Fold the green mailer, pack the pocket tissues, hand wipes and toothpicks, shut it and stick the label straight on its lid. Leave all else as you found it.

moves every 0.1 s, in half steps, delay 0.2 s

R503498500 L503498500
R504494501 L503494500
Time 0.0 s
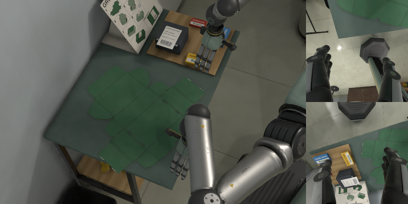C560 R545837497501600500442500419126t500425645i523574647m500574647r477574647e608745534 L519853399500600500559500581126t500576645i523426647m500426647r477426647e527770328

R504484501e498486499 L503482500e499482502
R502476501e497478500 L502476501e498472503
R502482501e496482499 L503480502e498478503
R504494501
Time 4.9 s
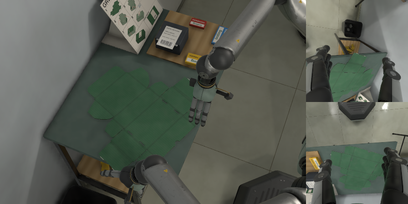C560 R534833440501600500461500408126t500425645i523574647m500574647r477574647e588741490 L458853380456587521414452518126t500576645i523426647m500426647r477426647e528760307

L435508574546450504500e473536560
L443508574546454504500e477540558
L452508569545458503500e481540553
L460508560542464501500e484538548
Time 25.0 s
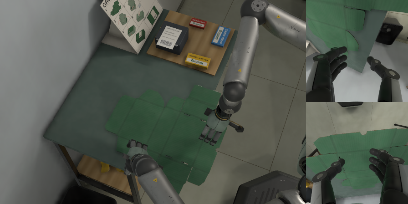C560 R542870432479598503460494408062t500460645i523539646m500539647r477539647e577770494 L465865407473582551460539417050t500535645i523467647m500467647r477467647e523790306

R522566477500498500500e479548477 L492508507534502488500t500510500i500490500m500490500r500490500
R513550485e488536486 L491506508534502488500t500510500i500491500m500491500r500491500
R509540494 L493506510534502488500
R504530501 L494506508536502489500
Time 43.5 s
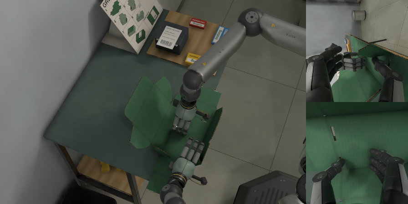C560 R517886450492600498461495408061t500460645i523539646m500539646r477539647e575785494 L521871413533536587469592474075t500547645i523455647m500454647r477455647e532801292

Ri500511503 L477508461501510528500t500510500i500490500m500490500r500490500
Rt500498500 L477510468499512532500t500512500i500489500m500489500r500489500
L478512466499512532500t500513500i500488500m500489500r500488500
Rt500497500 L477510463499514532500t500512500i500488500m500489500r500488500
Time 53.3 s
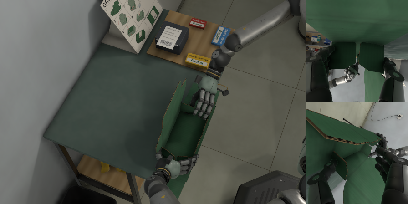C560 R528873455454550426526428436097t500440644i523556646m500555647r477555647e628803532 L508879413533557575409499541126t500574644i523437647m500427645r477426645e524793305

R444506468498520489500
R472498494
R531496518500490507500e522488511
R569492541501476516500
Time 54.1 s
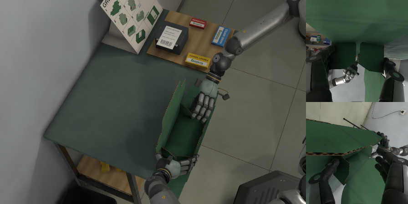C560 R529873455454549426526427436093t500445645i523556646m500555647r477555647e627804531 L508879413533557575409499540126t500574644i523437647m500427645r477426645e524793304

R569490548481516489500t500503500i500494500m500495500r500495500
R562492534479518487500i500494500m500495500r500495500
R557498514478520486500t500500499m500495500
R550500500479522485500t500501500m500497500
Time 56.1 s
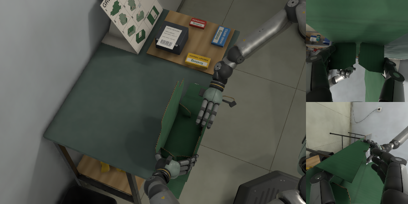C560 R535875442463534414503407462076t500452645i523545646m500545646r477545647e627810530 L507879413532557576408499540126t500574644i523439648m500428645r477425645e524793304

R510486574503516502500
R523488564503512502500
R515492533
hold
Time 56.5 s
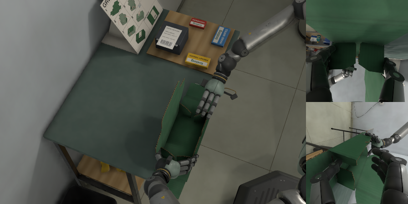C560 R536873454455535418501408460075t500453645i523545646m500545646r477545647e634808532 L508879413533557575409499540126t500574644i523439648m500428645r477425645e524793304

hold
R501500498
hold
hold
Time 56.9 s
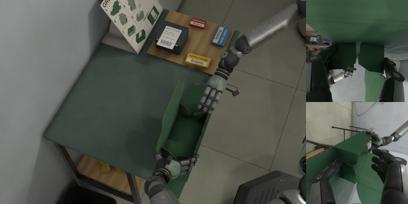C560 R537873457454536419501409460075t500453645i523545646m500545646r477545647e637807533 L508879413533557576408499540126t500574644i523439648m500428645r477425645e524793304

hold
R500500500
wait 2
R519488511507506500500t500499500i500501500m500501500r500501500
R533476522513512502500t500496500i500505500m500505500r500505500
R540472527515514503500t500492500i500508500m500508500r500508500
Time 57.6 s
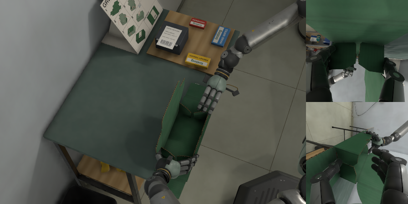C560 R537873457453536419501409459075t500453645i523545646m500545646r477545647e637807533 L508879413533557576408499540126t500574644i523439648m500428645r477425645e524793304

R540476527516514502500t500493500
R546498532520518503500i500504500m500504500
R552520534525522503500
R558530536528524503500
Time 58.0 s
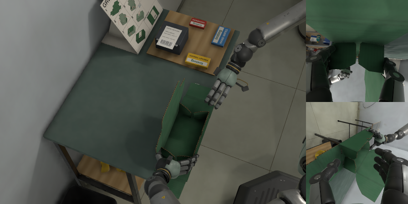C560 R545868464444544430497414448088t500447645i523552646m500552647r477552647e651801535 L508879413532557576408499540126t500574644i523439647m500427645r477425645e524793304

R557528534528524503500
R558528533528524503500
R558528533530524503500
R556526532529524504500
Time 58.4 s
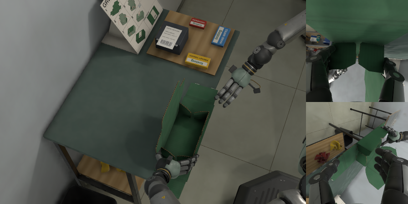C560 R557875472432555451488426433090t500446645i523553647m500553647r477553647e666797534 L508879413532557576408499540126t500574644i523439647m500427645r477425645e524793304

R555528530529526504500
R550536527528526503500
R541548522528524503500
R531562515529524504500
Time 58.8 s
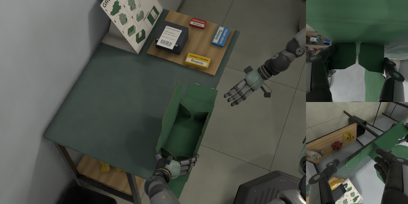C560 R568881480424561478476442422090t500446645i523553647m500553647r477553647e676794532 L508879413532557576408499540126t500574644i523439647m500427645r477425645e524793305

R523570509528524503500e439576505
R514548505516514502500
R504518501
R501502498502502501500
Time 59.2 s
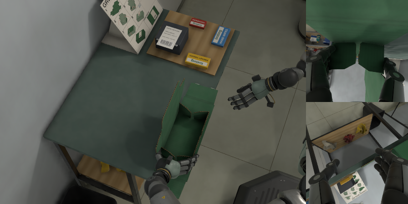C560 R574895484421561502464457418090t500446645i523553647m500553647r477553647e671804532 L508879413532557576408499540126t500574644i523439647m500427645r477425645e524794305

hold
hold
hold
hold
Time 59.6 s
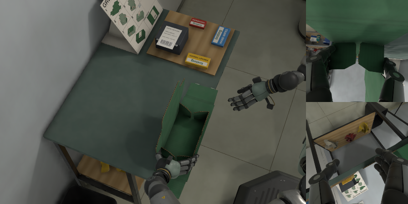C560 R575895484421561504463458417090t500446645i523553647m500553647r477553647e668807532 L508879413532557576408499540126t500574644i523439647m500427645r477425645e524794304

R500498497
hold
R498498499
hold
R501498498
hold
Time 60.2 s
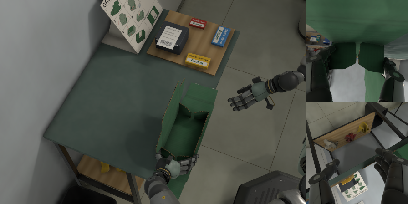C560 R574895484421561504463457417090t500446645i523553647m500553647r477553647e668807532 L508879413532557576408499540126t500574644i523439647m500427645r477425645e524794304

R493486500505498494500t500505500i500496500m500496500r500497500
R477464501511498481500i500495500m500495500r500495500 L505506496498504499500
R470452500516498475500 L505506496498506499500
R474456501515498476500t500503500i500499500m500499500r500499500 L505506496
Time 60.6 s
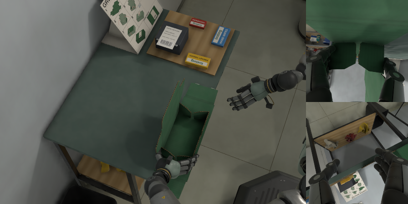C560 R573893484423564505462461416086t500447645i523551647m500551647r477552647e668806532 L508879413533557575409499541126t500574644i523439648m500428645r477425645e524794304

R477460501513498479500t500508500i500497500m500497500r500498500e467474511 L505506496498504499500
R479464502511498481500t500499500i500499500m500499500r500499500e448474514
R480468503510498483500t500501500i500497500m500497500r500498500e426474513 L505506496
R482472504512498484500t500497500i500501500m500501500r500499500e404470512 L505506496498502499500
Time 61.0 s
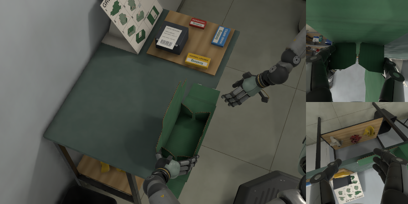C560 R567884484434574512459477412078t500453645i523548646m500548647r477549647e664800534 L508879413535557574410499543126t500574644i523439648m500428645r477425645e524793306

R482472504512498484500i500501500m500501500e385462505
R470474507513498479500i500501500m500501500e358456494
R446476512515500476500e333448477
R422484515516500475500e336446463
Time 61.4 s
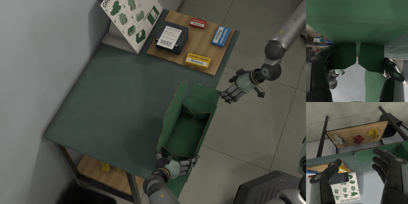C560 R563878485442580517459490409079t500451645i523548647m500548647r477548647e647794536 L508879413535557574410499544126t500574644i523439648m500428645r477425645e524793306

R407496516516500475500e357460452
R408510514514500478500e385482450
R422522512510500483500e416502455
R446530510507500490500e441512469
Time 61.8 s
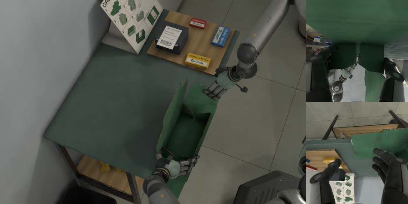C560 R545876489456586527459507409080t500450645i523548646m500548647r477548647e616784529 L508879413536557574410499544126t500574644i523439648m500428645r477425645e524793306

R476530505502500497500
R496522502
hold
hold
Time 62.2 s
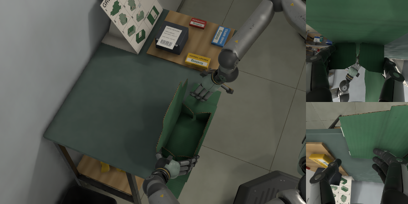C560 R535882490462587530460513409080t500450645i523547646m500548647r477548647e603785522 L508879413536557574410499544126t500574644i523439648m500428645r477425645e524793306

hold
Ri500502501 L500500500500500500500
hold
hold
Ri500503502
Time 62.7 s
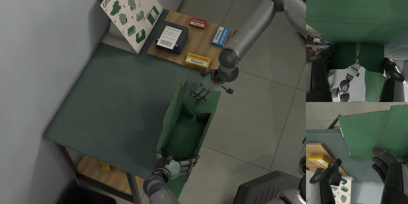C560 R535882490461588529460512409080t500450645i523547646m500548647r477548647e604786523 L508879413535557574410499544126t500574644i523439648m500428645r477425645e524793306

L502498501
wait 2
Ri500504501
Lt500491503i500505501m500505502r500503501
Ri500505501 Lt500497501i500501500m500502500r500501500
Lt500501500i500499500m500499500r500499500
hold
Ri500505500 Lt500501500i500499500m500499500r500499500
Ri500506500 Li500498500
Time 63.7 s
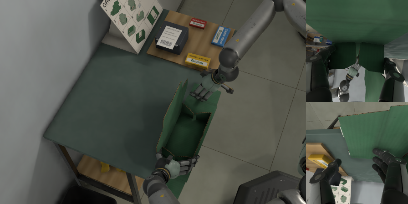C560 R535881490461588529460512409080t500450645i523547647m500548647r477548647e604786523 L508879413535557574410499544126t500575644i523438647m500427644r477424645e524793306

Lt500503500i500496500m500497500r500497499
Lt500505498i500491500m500494499r500494497
Lt500508496i500482495m500493498r500491495
Ri500506501 Lt500510493i500482493m500493496r500489492
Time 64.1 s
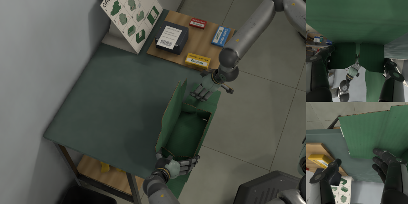C560 R535882490461588529460512409080t500450645i523547646m500548647r477548647e604786523 L508879413536557574410499544126t500578643i523436647m500425644r477422644e524793306

Lt500509493i500488494
Lt500507495m500497498r500494495
Ri500507500 Lr500498498
Li500502501m500501500r500501500
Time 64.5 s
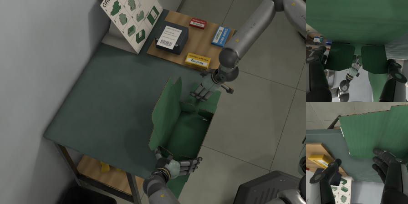C560 R535882491461588529460512409080t500450645i523547647m500548647r477548647e604786523 L508879413536557574410499544126t500587638i523418642m500417641r477411637e524793306

Lt500493504i500506503m500505502r500506504
Lt500486508i500509505m500508504r500509506
Lt500484509i500509504m500508504r500510506
L505502504500498500500i500507503m500508504
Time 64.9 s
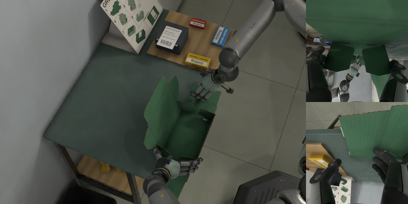C560 R535882491461588529460512409080t500450645i523548646m500548647r477548647e604786523 L508879413536557574410499544126t500591635i523418642m500417641r477409635e524793306

L508502509498496499500t500490505i500506503m500509504r500507504
L509498512498496499500t500495503m500506503
Ri500507501 L506494512500496500500t500499501i500502501r500503502
L504496511i500503502m500504503r500504503
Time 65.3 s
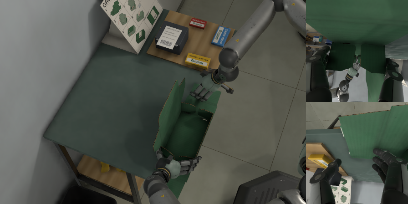C560 R535882491461588529460512409080t500450645i523547646m500548647r477548647e604786523 L509879414535557574409499543126t500578642i523427646m500423644r477417641e524793306

Ri500508501 L502498507500498500500t500501500
Lm500503502
Li500505501m500504501
Ri500509500 Lt500494503i500508502m500506502r500504502
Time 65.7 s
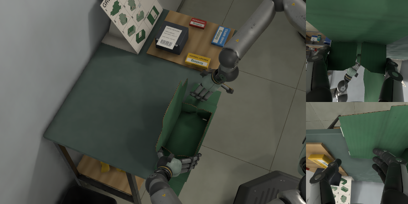C560 R535881490461588529460512409080t500450645i523547647m500548647r477548647e604786523 L509878415533557575409500541126t500579642i523427647m500425646r477421643e524793305

Lt500487505i500511503m500508503r500507503
Lr500508503
Ri500509500 Lt500485506i500514502m500509502r500509503
L505504504t500485505i500516502m500510502r500509503
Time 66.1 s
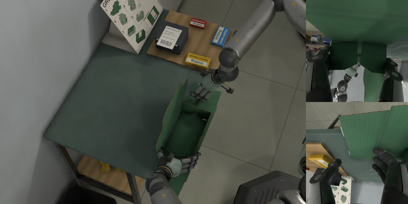C560 R535881491461588529460512409080t500450645i523547647m500548647r477548647e604786523 L509878415533557575409500540126t500579643i523429648m500428647r477424645e524793305

L505508504t500483506i500518502m500511501r500510504
Ri500510500 Lm500509502
hold
Lt500484507m500507502
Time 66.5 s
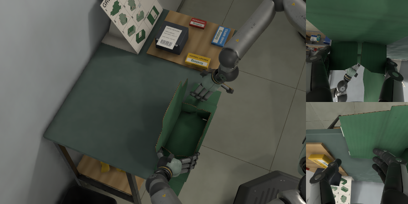C560 R535881491461588529460513409080t500450645i523547647m500548647r477548647e604786523 L509879415533557575408500540126t500578643i523431647m500430647r477428646e524794305

hold
R507504500t500498500i500512499m500502500r500502500
R518480503502500501500t500495500i500516499m500505500r500505500 Lt500484507i500517504m500506502
R532460504499500504500i500516499
R553466502493502512500i500502500
R574490497487502521500i500493500 Lt500483506i500518503m500505501r500510503
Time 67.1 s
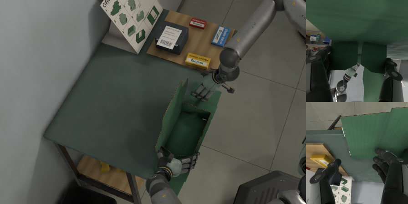C560 R537880491461588529460513409083t500449645i523556647m500549647r477549647e605785524 L509879415533556576408500540126t500580643i523431647m500430646r477428647e524794305

R584504495485502524500i500491501r500501500
R576508491482502524500i500494500
R566518489482502524500
R556528489483502523500
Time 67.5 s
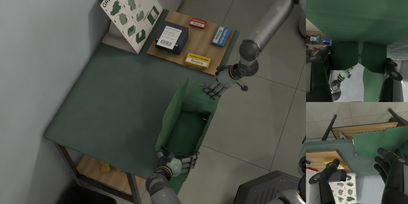C560 R550876491451584523458500409089t500446645i523556646m500552647r477552647e625787532 L509879416533557575408500540126t500580642i523432647m500431647r477429647e524794305

R547530490486502522500
R543528492487500521500e620532489
R545528496487500521500e600528482 L501504498499500502500
R546528494485500524500e572518483
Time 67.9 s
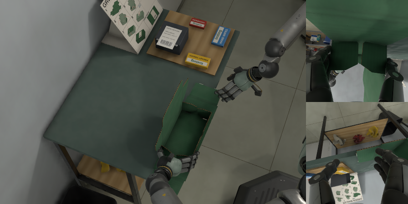C560 R562881488438577514458482411089t500446645i523553646m500553647r477553647e654795536 L509879416533557575409500541126t500580642i523432647m500431646r477430647e524794306

R545538493485502527500e541522488
R536554495485502527500 Li500518504m500503501r500509504
R522566497489500522500
R498566503
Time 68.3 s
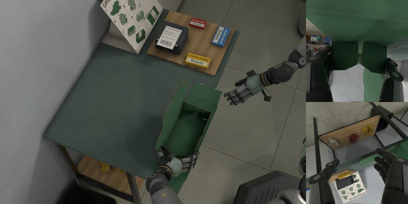C560 R572888487427568507460466415089t500446645i523553646m500553647r477553647e671800532 L509879416533557575409500540126t500580642i523432647m500431646r477429647e524794306

R474556511499500504500 Lr500513504
R463542517
R457530518
R453518520
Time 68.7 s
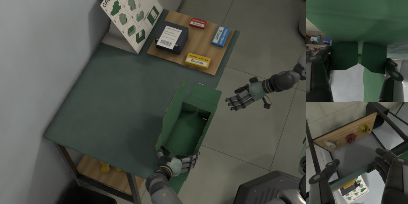C560 R571901487421561504464458417089t500446645i523553646m500553647r477553647e665809532 L509879416533557575409500541126t500580642i523432647m500430646r477428647e524794306

R463492517
R480452510
R496426502504496498500
R497414498507492498500
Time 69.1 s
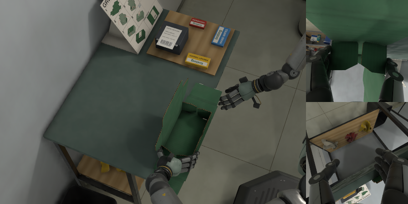C560 R562905492420560504464457417089t500446645i523553646m500553647r477553647e660811532 L509879416533557575409500541126t500580642i523432647m500431646r477429647e524794306

R490414493504486498500
R482422487504478498500
R476434485503472500500r500502499 Li500513503r500513505
R469444482500468500500r500503499 Li500510502r500514505
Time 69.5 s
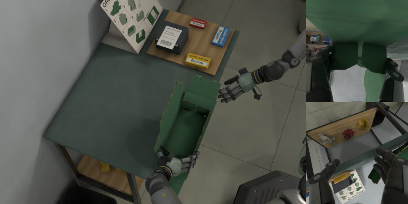C560 R561888491421561501468461414089t500446645i523553646m500553647r477551647e668801533 L509879416533557575408500540126t500581642i523434648m500431646r477429647e524794306

R464452478496466499500r500504499 Li500506501r500517505
R458458476493466500500 Li500500499r500520506
R449462472494470498500t500503500i500496500m500497500r500499500e454496511 Li500496499m500505501r500521506
R435466467494480495500t500502500i500498500m500499500e428498514 Li500501500r500519506
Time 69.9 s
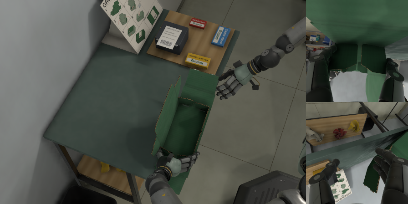C560 R555876487423562484489462408090t500445645i523553646m500553647r477550646e670796533 L508879415532557575408500539126t500581642i523442650m500430646r477426646e524794306

R427468464496492489500t500508500i500496500m500496500r500495500 L507504500
R424474461497500483500t500514500i500493500m500493500r500492500
R436474458499504477500
R458466452501510471500t500516499i500491500m500491500r500492500
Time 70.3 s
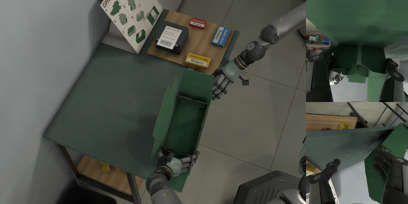C560 R542868481429563470501458409086t500448645i523551646m500551647r477548647e657795535 L509879416532557575408500539126t500581642i523442649m500431646r477427647e524794305

R475462449504514468500t500514498i500492500m500492500r500492500
R484472451503514465500t500516497i500491500m500488499r500488499
R487486453499514464500t500515497i500492500m500487499r500488499
R484500448492514464500t500494501i500507501m500500501r500501500
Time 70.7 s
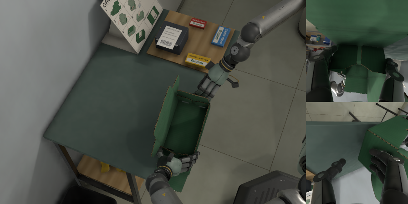C560 R533862472441576474488460409059t500464645i523536646m500541647r477539646e635792535 L509879416533557575408500540126t500581642i523443649m500430646r477427647e524794306

R486510452493512470500i500516502r500504501e409484468
R490512463497508483500i500520503m500511502r500506501e438492476 Lt500475509m500511504r500510504
Ri500523504m500513502e460498483
Ri500526504m500515502r500505501
